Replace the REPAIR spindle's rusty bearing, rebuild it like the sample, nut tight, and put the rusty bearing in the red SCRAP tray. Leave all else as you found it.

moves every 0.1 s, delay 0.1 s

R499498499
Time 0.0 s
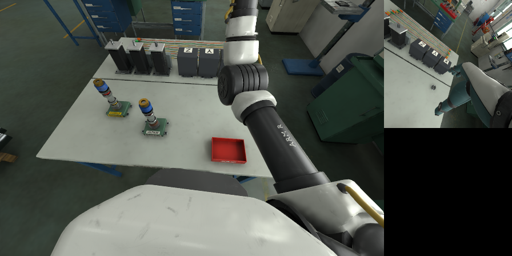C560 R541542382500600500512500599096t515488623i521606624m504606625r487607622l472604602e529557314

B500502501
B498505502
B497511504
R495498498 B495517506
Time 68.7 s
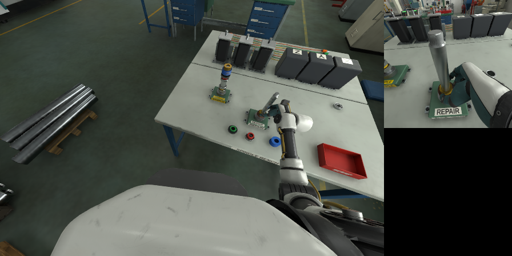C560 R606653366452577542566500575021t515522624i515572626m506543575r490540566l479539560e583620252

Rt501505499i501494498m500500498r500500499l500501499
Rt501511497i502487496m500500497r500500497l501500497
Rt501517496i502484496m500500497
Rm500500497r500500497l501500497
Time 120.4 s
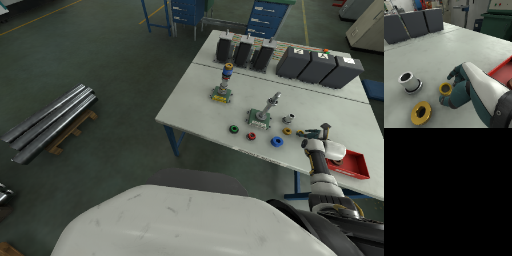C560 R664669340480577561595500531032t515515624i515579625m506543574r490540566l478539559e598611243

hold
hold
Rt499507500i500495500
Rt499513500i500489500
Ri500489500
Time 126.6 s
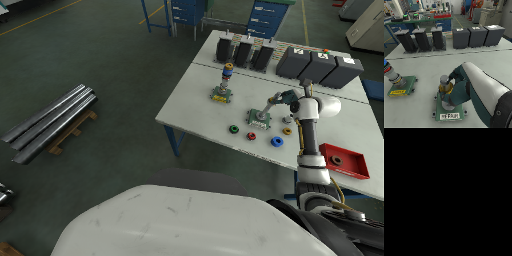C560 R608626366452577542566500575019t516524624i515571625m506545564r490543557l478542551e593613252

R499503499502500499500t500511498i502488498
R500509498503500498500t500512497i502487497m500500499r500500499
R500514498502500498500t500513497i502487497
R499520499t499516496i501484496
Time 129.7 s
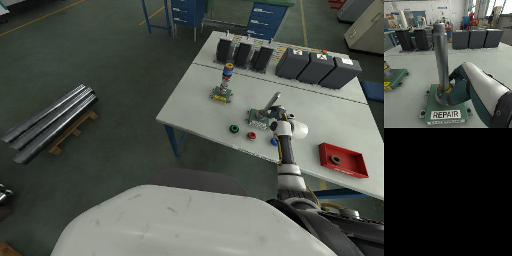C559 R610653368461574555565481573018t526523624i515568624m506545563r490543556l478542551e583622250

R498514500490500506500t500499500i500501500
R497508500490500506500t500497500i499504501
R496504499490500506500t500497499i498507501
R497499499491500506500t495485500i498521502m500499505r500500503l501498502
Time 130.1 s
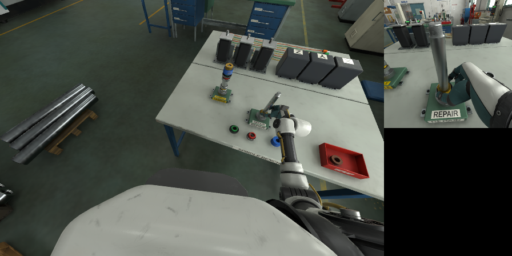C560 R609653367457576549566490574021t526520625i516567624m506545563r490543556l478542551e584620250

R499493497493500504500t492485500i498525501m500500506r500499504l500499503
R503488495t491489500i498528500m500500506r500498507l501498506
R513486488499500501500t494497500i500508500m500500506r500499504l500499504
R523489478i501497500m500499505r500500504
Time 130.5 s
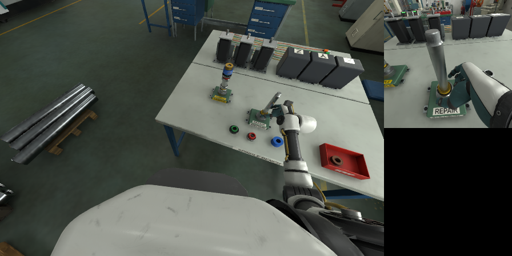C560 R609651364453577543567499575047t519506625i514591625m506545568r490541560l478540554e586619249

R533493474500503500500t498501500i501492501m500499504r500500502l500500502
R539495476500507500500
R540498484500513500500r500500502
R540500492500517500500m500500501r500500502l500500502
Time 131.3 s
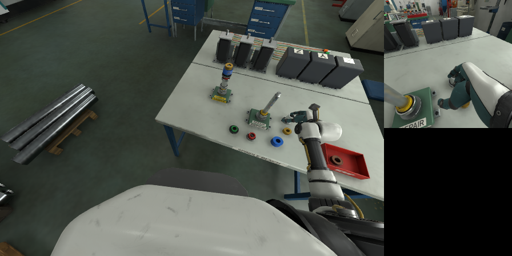C560 R637649355466577554585500553044t515507624i515587626m506544574r490541566l478539559e598612242

R525503503500515499500
R517502502500511500500
R508500501500506500500
R503499500500503500500
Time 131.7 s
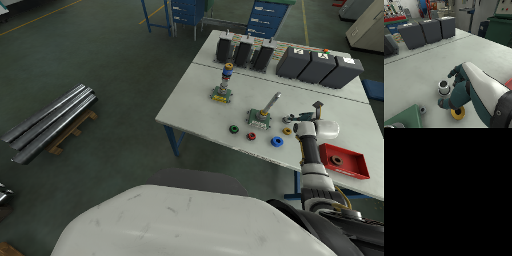C560 R648651356478577560594500534043t515507624i515587626m506544574r490540566l478540560e595613248

hold
hold
hold
R499504502
R501511504
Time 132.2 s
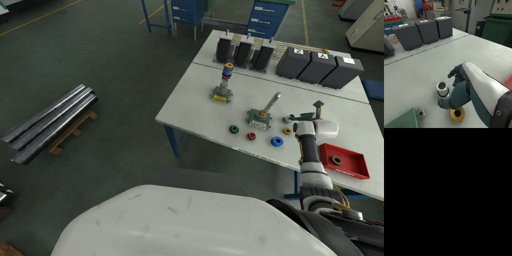C560 R650651356480577561595500531043t515507624i515587626m506544574r490540566l478540560e595613249

R502522508
R504528511
R502531511
R500527509
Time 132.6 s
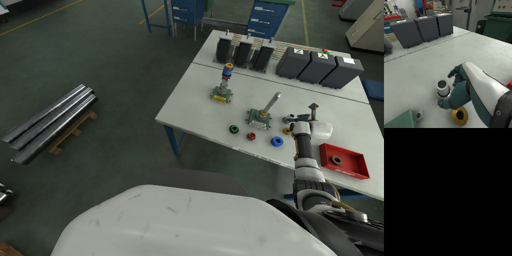C560 R651659359480577561595500531043t515507624i515587626m506544574r490540566l478540560e591613256

R497522507
R497515504
R498507501
hold
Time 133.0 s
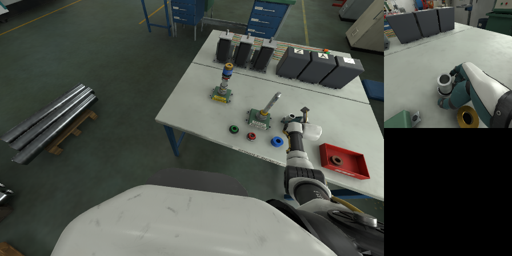C560 R651669362480577561595500531043t515507624i515587626m506544574r490540566l478540560e587612264

hold
Rt500505500i500495500
Rt500511500i500489500
Rt500511500i500489500
Rt500510500i500489500
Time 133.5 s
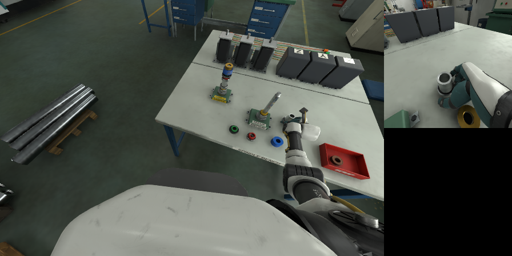C560 R651670363480577561595500531037t515511624i515582626m506544574r490540566l478540560e587612265

Rt500501500i500499500
Rt500506499i501490498m500500499r500500499l501500499
Rt501515497i502481496m500500497r500500497l501500497
Rt502523495i503475494
Rm500500497r500500497
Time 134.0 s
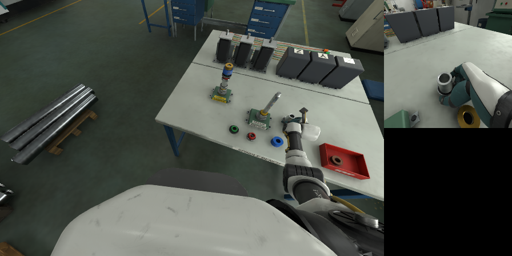C560 R651670363480577561595500531030t515515624i515576625m506544573r490540565l479540559e587612265

Rt502525495i503475494m500500497r500500497l500500498
Rm500500497l500500498
Rm500500497r500500497l500501498
Rm500500497r500500497l501501498
hold
R498494499m500500497r500501497l500501498
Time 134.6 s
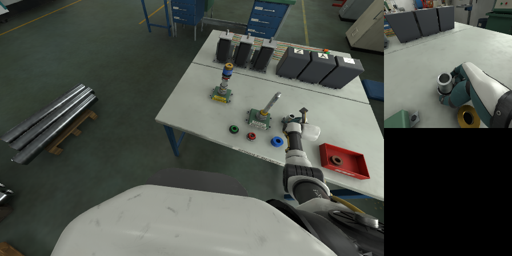C560 R651670363480577561595500531029t515516624i515575625m506544567r491540560l479541554e587612265

R498488499
R498476500t502526494m500500497l500500498
R497462500500499499500m500501498r499501499l500501498
R493451499500497499500
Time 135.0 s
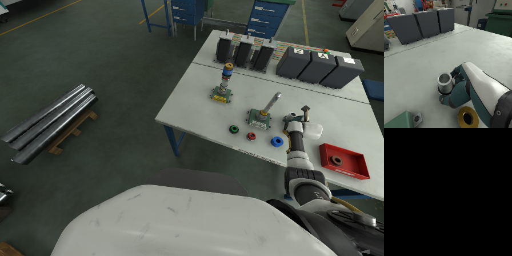C560 R651665363480577561595500531029t515516624i515575625m506544564r491541557l479541552e588613263

R489446499500495500500
R483445500501493501500m500500499r500501499
R478445502501491500500
R475445502500489500500
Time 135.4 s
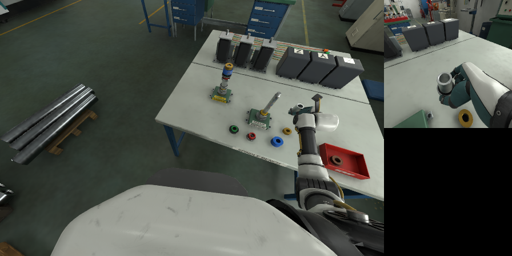C560 R646645363476577560593500538029t515516624i515575625m506545563r490542556l478542551e593612255

R475444502500488500500
R475445501500489500500
R474446501500489500500
R471448502500488500500
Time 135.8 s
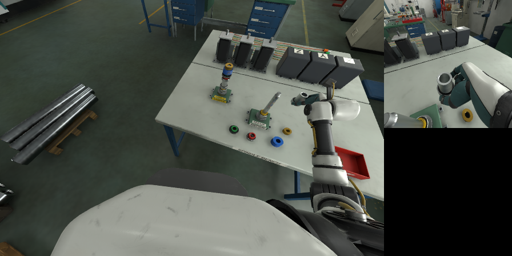C560 R636624364468577555586499551029t515516624i515575625m506545562r490542556l478542551e600607250

R467452503500487501500
R460460504500487501500
R454468504500487500500
R454482503500487500500
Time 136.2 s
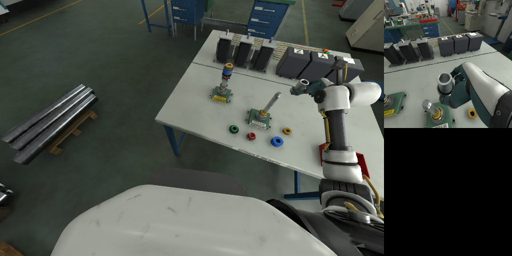C560 R622607365459577549576500565029t515516624i515575625m506545562r490542556l478542551e604603252

R459493503500489500500
R471505502500492500500
R484511501
R494511499
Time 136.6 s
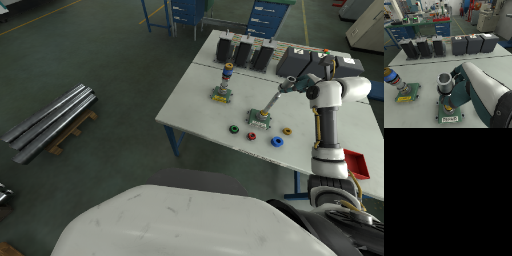C560 R608606366453577543567500574029t515516624i515575625m506545562r490542556l478542551e600606255

hold
R499499499
hold
hold
R499502499
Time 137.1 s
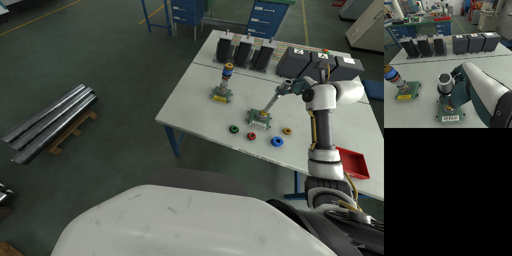C560 R607609366453577543567500574029t515516624i515575625m506545562r490542556l478542551e598608255

R500508499
R500513498
R500514499
R499514499
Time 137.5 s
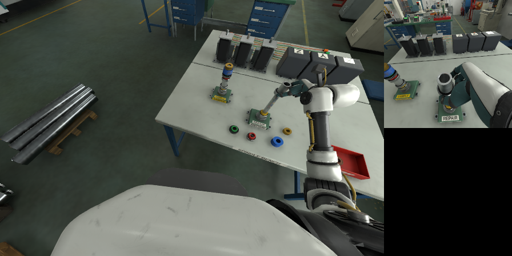C560 R608613366453577543567500574029t515516624i515575625m506545562r490542556l478542551e597609254

R498511499
R498505499
hold
hold
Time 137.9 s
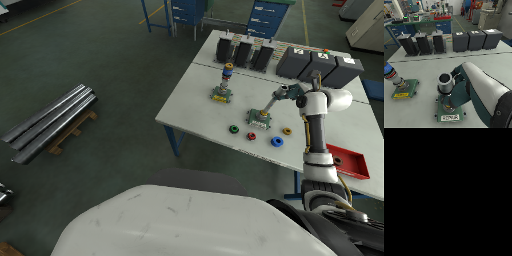C560 R608617366453577543567500574029t515517624i515576625m506545562r490542556l478542551e596610253

hold
R499502499
R499507499
R499514499
R499519499
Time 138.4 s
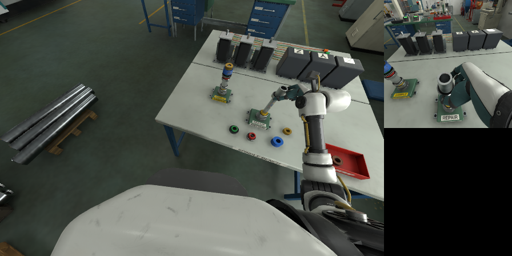C560 R608619366453577543567500574029t515517624i515576625m506545562r490542556l478542551e596611252

R498521499
R498520500
R499515499
R499511499t502519497i502481496r500501500
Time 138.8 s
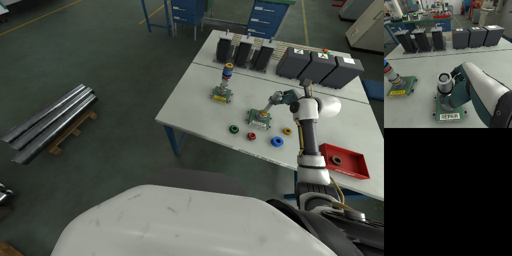C560 R608627366453577543567500574029t516517624i515576625m506545562r490542556l478542551e593614251

Rt500506499i500493499
Rt500499500i500501500r500499500
Rt499497500i500503500r500499500
Rt499495500i500505500
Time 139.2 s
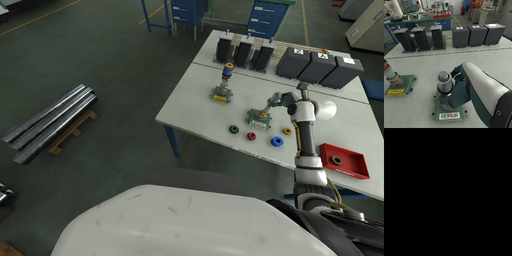C560 R608630366453577543567500574030t516516624i515577625m506545562r490543556l478542551e592614251

Rt499495500i500505500m500499505r500499504l500498504
Rt499497500i500503500m500499506l500499503
R498497500t499500500m500501507r500499507l501498506
Rt500501500m500500506l500499503
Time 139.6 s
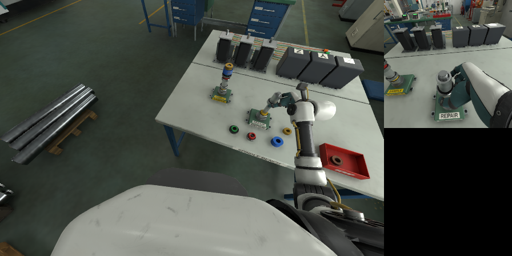C560 R608630366453577543567500574037t515511624i515582625m506544566r490541559l478541553e592614251

R499496500t500501500m500500506r500500504l500500503
R499496500m500499504l500500502
Rr500500502
Rm500500501r500500502
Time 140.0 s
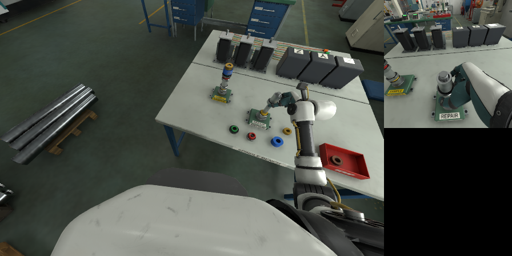C560 R608630366453577543567500574037t515512624i515582625m506544573r490540564l478540557e592614251

Rl500500501
R499498499
hold
R499496499l500499501
R499492499l501499501
R499489499t500512500i500488500
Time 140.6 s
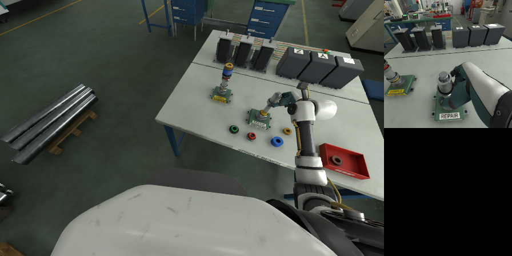C560 R608629366453577543567500574036t515512624i515582625m506544574r490540566l478539559e592614251

R499488499
R499491499t500511500i500488500
R499494499t500503500
R499500499501500499500t500499500i500499500
